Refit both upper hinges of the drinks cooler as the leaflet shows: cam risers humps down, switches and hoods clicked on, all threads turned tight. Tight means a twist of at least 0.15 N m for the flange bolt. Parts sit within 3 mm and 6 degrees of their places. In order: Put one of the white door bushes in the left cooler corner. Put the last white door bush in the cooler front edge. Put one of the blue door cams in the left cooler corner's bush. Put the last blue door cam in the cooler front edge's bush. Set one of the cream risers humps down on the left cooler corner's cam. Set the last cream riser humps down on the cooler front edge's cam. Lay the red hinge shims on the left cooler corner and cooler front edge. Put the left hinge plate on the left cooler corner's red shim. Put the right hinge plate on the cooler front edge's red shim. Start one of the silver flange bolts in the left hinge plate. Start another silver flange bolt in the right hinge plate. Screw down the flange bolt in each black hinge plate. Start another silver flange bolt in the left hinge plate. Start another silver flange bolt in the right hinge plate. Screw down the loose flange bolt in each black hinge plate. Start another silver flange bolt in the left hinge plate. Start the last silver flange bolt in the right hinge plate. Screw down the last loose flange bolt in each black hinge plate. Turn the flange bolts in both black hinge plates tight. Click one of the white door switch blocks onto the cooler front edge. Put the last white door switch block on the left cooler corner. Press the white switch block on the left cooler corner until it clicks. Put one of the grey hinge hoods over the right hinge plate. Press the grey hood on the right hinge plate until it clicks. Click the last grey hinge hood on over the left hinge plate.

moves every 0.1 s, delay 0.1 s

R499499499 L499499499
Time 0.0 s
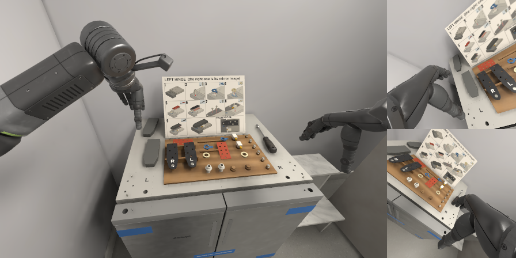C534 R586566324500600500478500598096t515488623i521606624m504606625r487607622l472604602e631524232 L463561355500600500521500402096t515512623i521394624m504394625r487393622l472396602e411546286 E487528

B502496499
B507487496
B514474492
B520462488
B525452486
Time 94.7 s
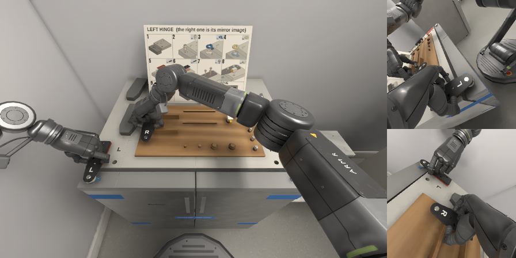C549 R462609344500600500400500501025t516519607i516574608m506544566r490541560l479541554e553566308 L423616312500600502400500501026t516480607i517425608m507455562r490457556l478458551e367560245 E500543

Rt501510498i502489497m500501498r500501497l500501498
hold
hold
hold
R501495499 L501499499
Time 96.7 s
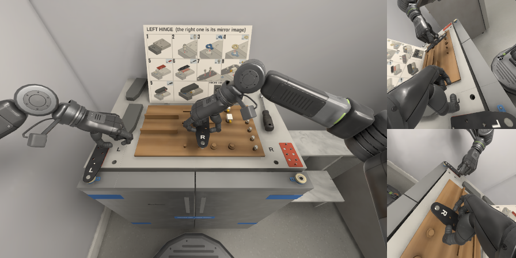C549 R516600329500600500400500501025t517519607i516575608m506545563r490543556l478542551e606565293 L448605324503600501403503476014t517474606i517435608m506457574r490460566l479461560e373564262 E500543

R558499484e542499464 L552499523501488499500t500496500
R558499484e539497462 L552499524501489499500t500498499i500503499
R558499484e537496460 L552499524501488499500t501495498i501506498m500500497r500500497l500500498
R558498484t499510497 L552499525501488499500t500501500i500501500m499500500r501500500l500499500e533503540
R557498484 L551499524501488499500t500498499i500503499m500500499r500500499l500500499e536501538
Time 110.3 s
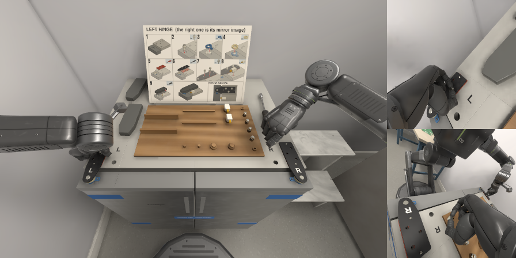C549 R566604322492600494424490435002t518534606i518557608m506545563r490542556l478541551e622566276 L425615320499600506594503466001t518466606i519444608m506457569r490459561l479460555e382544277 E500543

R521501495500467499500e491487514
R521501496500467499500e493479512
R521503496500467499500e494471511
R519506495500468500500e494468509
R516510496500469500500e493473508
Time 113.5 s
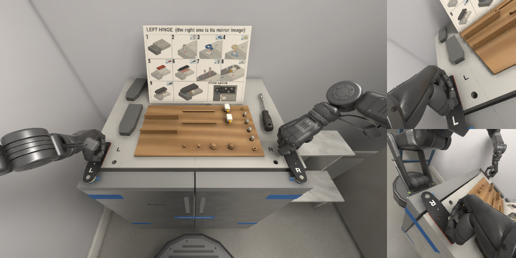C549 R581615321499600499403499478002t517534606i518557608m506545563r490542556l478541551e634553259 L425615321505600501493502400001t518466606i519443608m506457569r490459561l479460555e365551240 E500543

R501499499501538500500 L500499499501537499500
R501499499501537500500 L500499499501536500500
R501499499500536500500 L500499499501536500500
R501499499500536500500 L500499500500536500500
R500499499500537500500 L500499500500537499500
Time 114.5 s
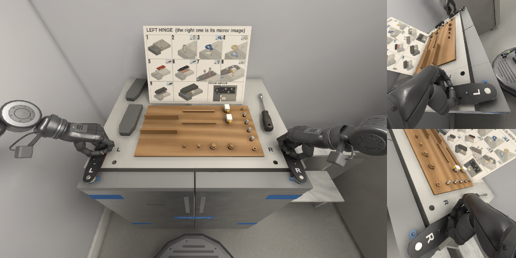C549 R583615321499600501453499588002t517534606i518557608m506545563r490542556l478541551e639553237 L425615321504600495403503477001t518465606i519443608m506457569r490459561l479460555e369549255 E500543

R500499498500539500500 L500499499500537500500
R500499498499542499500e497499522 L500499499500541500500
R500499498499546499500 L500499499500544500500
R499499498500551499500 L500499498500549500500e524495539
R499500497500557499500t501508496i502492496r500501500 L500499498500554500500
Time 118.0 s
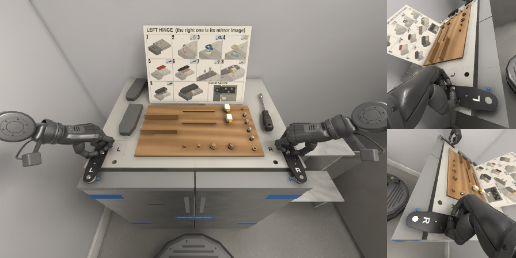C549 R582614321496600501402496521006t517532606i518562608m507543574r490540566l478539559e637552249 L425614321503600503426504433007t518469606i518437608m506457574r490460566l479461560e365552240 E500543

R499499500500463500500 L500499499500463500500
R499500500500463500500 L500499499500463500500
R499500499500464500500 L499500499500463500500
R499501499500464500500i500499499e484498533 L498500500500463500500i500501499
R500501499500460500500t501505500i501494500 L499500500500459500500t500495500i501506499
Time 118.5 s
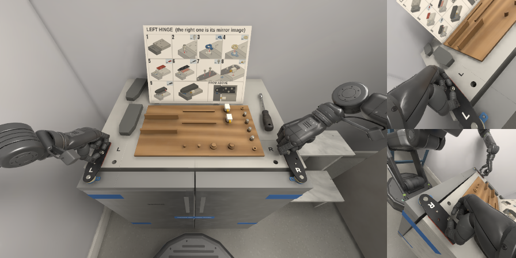C549 R581614320495600498407495464006t517532606i518562608m507543574r490540566l478539559e632553262 L424614321501600503474504404007t518469606i518437608m506457574r490460566l479461560e365553237 E500543

R500500499500454500500i501495500 L500500500501453500500
R499501498500448499500t500504500i500495500e475499537 L500500500501448501500
R499501498500444499500t500498500i501495500 L500500499500444501500i500499500
R499500498500441500500i501495500e475495530 L500500499500441501500t500502499i500501499
R499500498500440500500t500501499i501498499e477490525 L500500499500439501500t500498498i500504498m500500498r500500498l500500498
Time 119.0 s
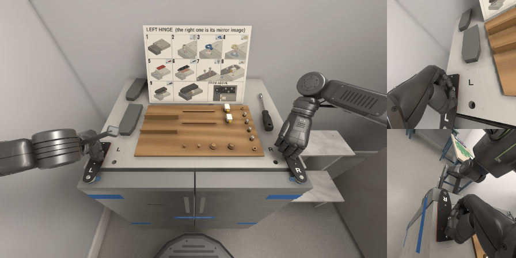C549 R581615320498600496466495406001t518533607i519556609m507543574r490540566l478539559e621552279 L424615320498600504556504417001t518465606i518441608m506457574r490460566l479461560e370551257 E500543

R500499498500452499500t500506497i500496496m500500497r500501498l501500498e483486517 L500499499499451501500i501505498m500500497r500500497e528510547
R501500499500483499500t501509495i501493494r500500497 L500499499499482501500m500500497l500500497
R500500500500515500500m500500497l501501497 L500500499499514500500t501495498i500504499m500500497r500500497
R500500500501542500500t501507497i502492496m500500497r500500497e513503487 L499500499499541500500t501494498m500500497r500500497l500500498
R500499500501556500500t501508497i502491496m500500497r500500497l501500497 L499500500499556500500i501505498m500500497l500500498
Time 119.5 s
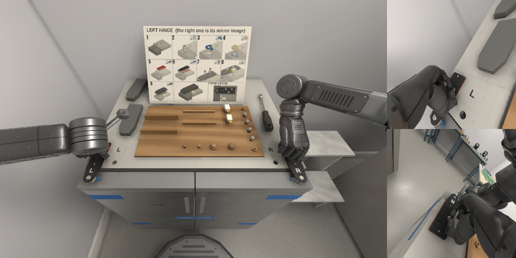C549 R581615319500600495499495400000t518535605i519555607m507544571r490540563l479539557e616549286 L424615320497600503580504441000t517465606i519444607m507457570r490460562l479461557e378553272 E500543

R501499500500560500500m500500497r500500497l500500498 L499500500500560500500t500493497i501507497m500500497r500499498l500499498
R501500501500559500500t501509496m500500497r500500497l500500498 L500500500500559500500m500500497r500499498l501499498
R501500500500552500500i500491495m500500497r500500497l500500498 L500500500500551500500t501492497i502508496l501499498
R502500500500547500500 L500500499500546499500t501492496i502509495m500499498r499499498l500499498
R502500500500543500500m500500497r499501498l500501498e520500465 L500501499500542499500t501491496m500499498r499499498l500500498
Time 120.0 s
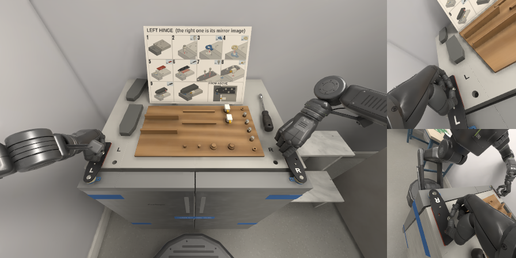C549 R581615321497600497419496442000t516535606i519555608m507544566r491540559l479540554e627552272 L424615321499600504498504400000t518465606i519444608m507457566r491459559l479459554e366553245 E500543

R501500500500541500500 L501501500500540499500
R501500499500538500500 L501500499500537499500t500492496m500499498r500499498l500499498
R501500499500537501500t503509495m500501498r500501499l500501499 L501500499500537499500
R501500499500537500500 L500501499500537499500
R501501498501539500500 L500501499500538499500
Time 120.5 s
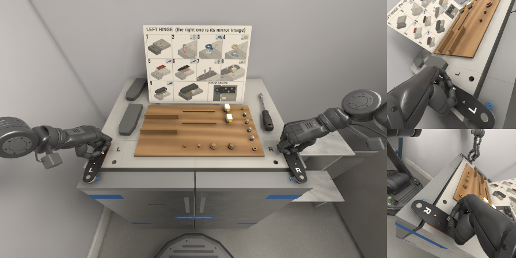C549 R582614321496600500401496512000t517535606i519555608m507545563r490541557l478541552e636552252 L425614321502600503432504427000t518464606i519444608m507455563r490458556l478458551e365553239 E500543

R501501498501540500500r500502499 L501500499500539499500e503496522
R501501497500539500500 L501500499500539499500
R501501497500538500500 L501500499499538499500
R501501497500537500500 L501500499499537499500
R500501497500537500500 L501500498500537499500
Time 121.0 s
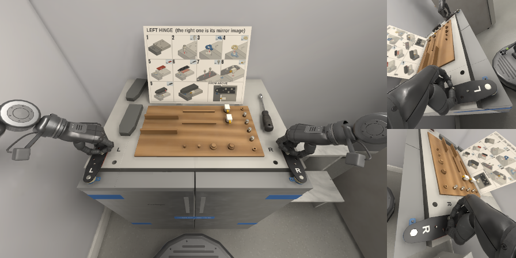C549 R582615321498600503429496571000t517535606i519555608m507545562r490543556l478542551e639553238 L425615322504600501401504484000t518464606i519444608m507455563r490458556l478458551e368553252 E500543

R500501496500537500500 L500500498500537499500e512498533
R499501496500537501500 L500500498499537500500
R499501496500536501500 L500500498499536500500
R499501496500538500500 L500500498500538500500
R499501496500543500500 L500501498500542500500i501511494r500499499e520499535
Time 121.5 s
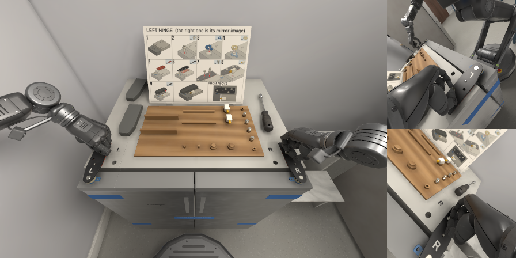C549 R583615321500600503485497599000t518535606i519555608m507545562r490543556l478542551e639553237 L426615321504600498412504547000t517464606i519444608m507455563r490458556l478458551e375553268 E500543

R498501496501547500500e493495538 L500501497499546500500
R498501497500553500500e487492555 L500501497499553500500e527493537
R498501497500559499500 L499501498499559500500
R498501497500562499500 L499501498500562500500e526494529
R497501497500564499500 L499501498500563500500
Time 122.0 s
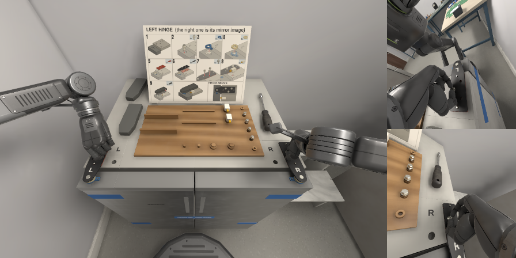C549 R583615320502600503562496578000t518535606i519555608m507545562r490543556l478542551e635551256 L426614320501600496474504596000t517465606i519444608m507455563r490457555l478458551e385550282 E500543

R497500498500549499500e472501548 L498500498499548500500e516489514
R497500499500526499500 L499500499499525500500
R498500499
hold
hold
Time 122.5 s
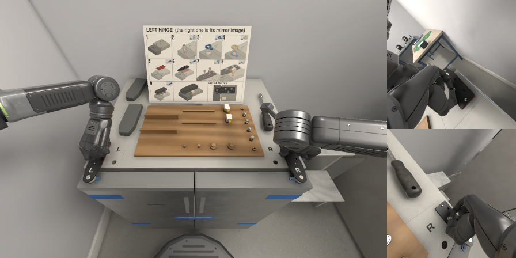C549 R583615319504600501594495533000t518535606i519555608m507545562r490543556l478542551e624551275 L426615320499600495529505596000t517465606i519445608m507455563r490457555l478458551e391547289 E500543

R498499499t501506497i501493496 Lt501494498i501507496
R498498499500496500500t500502499i500498499 L499499499500496500500t500498500i500502499
R499498500500476500500t500499500i500501500 L499498500500476500500t500501500i500499500
R499498500500455501500t500498500 L499498500500455500500t500502500i500498500
R500499500500442501500t500497500i500502500 L500499500500442500500t500503500i500498500e480505480
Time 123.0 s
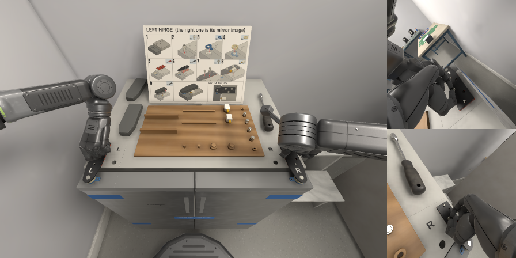C549 R583614319503600502580496560001t517534606i519556608m507545562r490543556l478542551e629551267 L426614320500600495498505600002t517466606i519443608m507455563r490457555l478458551e389549286 E500543

R500499500500440500500t500497500i500503500 L500499500500440500500t500504501i499497500
R499499499501443500500t500497500i499504500 L500499501500444500500t500503500i499496500m500500501r500501501l500500501e475502470
R499498500501447501500t500499500m500500501 L499498501501447499500t500501500i499496500m500501505r500502504l500502504
R499499500501452501500i499503500m500499505r500499502l500499504 L499499501501452499500t501500500m500500506r500503505l500501503
R500498501501457501500m500498507r500498506l500499503 L499499500500457499500m500500506r500501506l500501504e479499465
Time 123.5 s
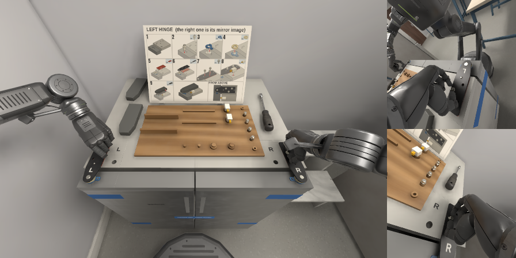C549 R582614320501600503506497600007t517531606i518561608m507545563r490543556l478542551e638552244 L426614321503600497423504563007t517469606i518439608m507456566r490459558l478459553e379550275 E500543

R500499500501460501500t500501501m500498508r500498505l501498506 L500499500500461500500m500500506
R500498501500463501500m500500506r500497504l501499504 L500499500500463500500m500501504r500500502l501502504
R500499501500463501500m499501505r500498503l500500503 L499500500500464500500m500501504r500500502
R499499501500463501500m500500502r500499503l500500502 L499499500501464500500r500500502l501501503
R499499501501463501500m500500502 L499498500501463500500r500500502
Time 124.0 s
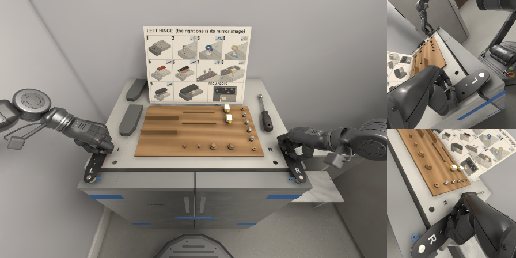C548 R582615321498600502438497578006t517532607i518562608m506543573r490539563l478540558e640553237 L425615322504600500400504495007t518469606i518438608m507457574r490460564l479461558e369551255 E500543

R499499500500460500500 L499499499500460500500r500500502
R499499500500457500500r500501501l500500501e496494529 L499500499500457500500l500500501
R498499500500456501500r500501501 L499500499500457500500
R498498500501459501500r500501501 L499499500500460500500
R498499499500461501500r500500501 L499499499500462500500
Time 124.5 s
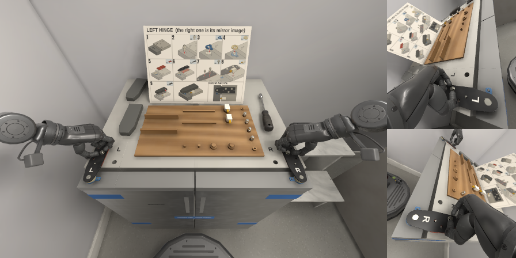C549 R582614321496600501402496519006t517532607i518562608m507543574r490540565l478540559e637551250 L425615321503600502428504431007t518469606i518438608m507457574r490460566l479461560e365553240 E500543

R499500499500463500500r500500501 L500499499500463500500
R499500500500463500500 L500500499500463500500
R499500499500464500500 L499500500500464500500
R499500499500463500500t500502500i500498500e483496534 L499500500501463500500t500498500i501502499
R499501499500458500500t500505500i501495500 L499500500501458500500t500495500i501506500
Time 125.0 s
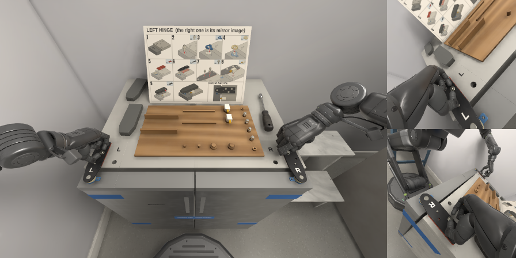C549 R581615320496600498408495462006t517532607i518562608m507543574r490540566l478540559e632551263 L424615321501600503476503403007t518469606i518438608m507457574r490460566l479461560e365553238 E500543

R499500499500453500500i501495500 L499500500500452500500
R499501498500447500500t500499500i501494500e474499537 L500500500500446500500i500505500
R499501498500443499500i501494499 L500500499500442501500t500499500i500500499
R499501498500441499500i501494499e475495529 L500500498500440501500t501499498i501504497m500500499l500500499e529499569
R500500498500440499500t500501499i500499499 L500500498500439501500t501496496i501506496m500500497r500500497l500500497
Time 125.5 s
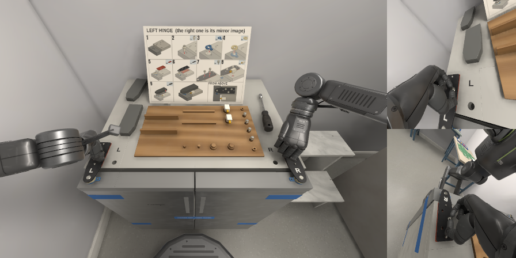C549 R581615320498600496470495405001t518532607i519555608m507543574r490540566l478540559e621550280 L424615321498600504559504420000t517465607i518443608m507457574r490460566l479461560e370553258 E500543

R501499499500457500500t500505497i500497498m500500498r500500498l501500499 L500499499499457501500t501497498i501505498l501500497
R500500500500489500500m500500497r500500497l501500498 L501499499499488501500t501495498i501505499m500500497
R500500500500522499500t500505498i501494497m500500497l501500497e505501495 L500499500499521501500t501494498m500500497r500500497l501499498
R500500500501546499500m500500497r500500497 L499500500499546500500t501493497i501506497m500500497l500500498
R501500500501559500500t501504499i502493496m500500497r500500497l500500498e523503475 L499500500499558500500t501492497i501507497m500500497r500500497l500500498
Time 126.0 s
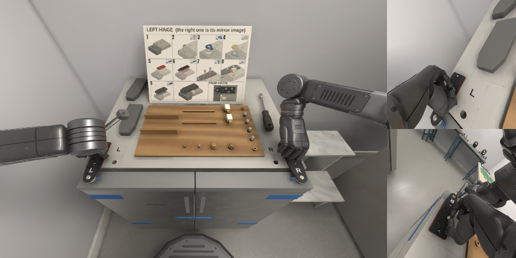C549 R581615319500600495487495401000t517535606i519555608m507543571r490540563l479540557e617549284 L424615320497600503572504431000t517465606i519445608m507456569r490460561l479460555e374553266 E500543

R501500500500563500500t502505498i502493496m500500497l500500498 L500500500500562500500i501508496m500500497r500500497l500500498
R502500500500559500500i501492496m500500497r500501497l500500498 L500500500500558500500t501491496m500500497l500499498
R502501500500551500500t502506497i500492495m500500497l500501498e525502463 L500501500500551499500i501509495m500500497r500499498l500499498
R502501499500545501500 L501501499500545499500
R502501499500542501500t502508497i502491494m500501497r499501498l500501498 L501501499500542499500m500499498r499499498l500499498
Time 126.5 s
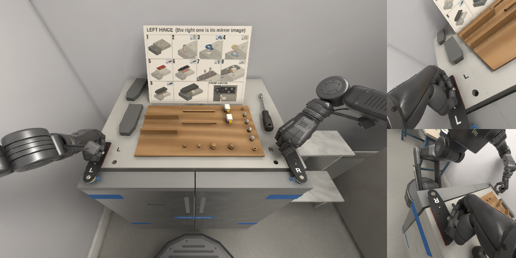C549 R581615321497600497416496446000t516535606i519555608m507543567r491541559l479540554e628551271 L424615321500600504494504400000t518465606i519444608m507456565r491459558l479460553e366553243 E500543

R502501499500540500500 L501501499500539499500
R501501498500538500500 L501501499500537499500
R501501498500537500500i502490494m500501498r500501498l500501498 L500501499500537499500m500499499r500499499l500499499
R501501498500538500500 L500501499500538499500
R501501497500539500500 L501501499500538499500
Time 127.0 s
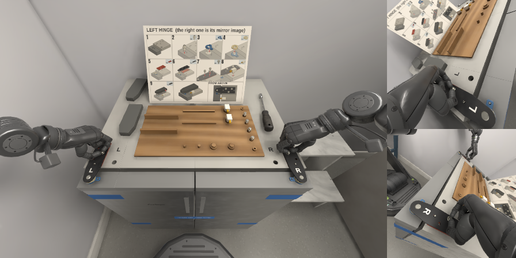C549 R581615321496600500401496516000t516535606i519555608m507545563r490542557l478542551e636552251 L425615321503600503429504430000t518464606i519444608m507455563r490458556l478458551e365553240 E500543

R501501497501539500500 L501500499500539499500
R501501497501538500500 L501500499500539499500e505496527
R501501496500537500500 L501500498500538499500
R501501496500537500500 L501500498500537500500
R500502496500537500500 L501500498500537500500
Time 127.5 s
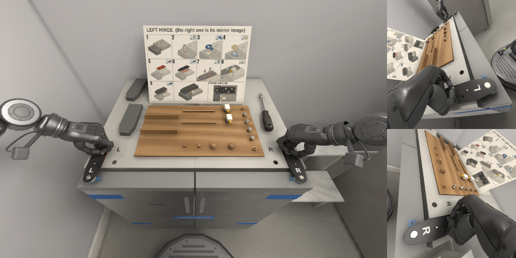C549 R582615321497600502427496569000t516535606i519555608m507545563r490542556l478542551e639553239 L425615321504600501402504482000t518464606i519444608m507455563r490458556l478458551e367552250 E500543

R500502496500537500500 L500500498499536500500i502510494r500499500
R499502496500537500500 L500500498499537499500
R499502496500537500500 L500500498499537499500
R499502496500539500500e498497514 L500500498500539500500e517499533
R499501496501543500500 L500501497500543500500
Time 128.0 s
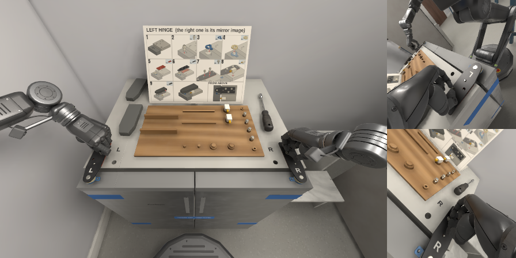C549 R583615321500600503489497599000t516535606i519555608m507545563r490542556l478542551e639553238 L426615321504600498413504550000t518464606i519444608m507455563r490457556l478458551e375553269 E500543

R498501496501547500500 L500501497499547500500e523494534
R498502496500553500500 L499501497499552500500
R497502496500559500500 L499500497499558500500e527494533
R497502496500563499500e468499573 L499501497499563500500
R497501497500562499500e466501564 L499501498499562500500e523487523
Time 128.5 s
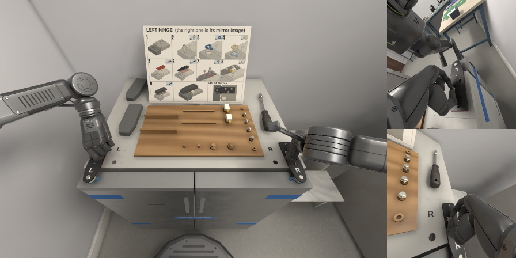C549 R583615320503600503574496567000t516535606i519555608m507545563r490542556l478542551e631551264 L426615320500600496488504599000t517465606i519444608m507455563r490457556l478458551e387550285 E500543

R497501497500544499500 L499500498499544500500
R497501498500521499500 L499500499499521500500e507492506
hold
L499500499
hold
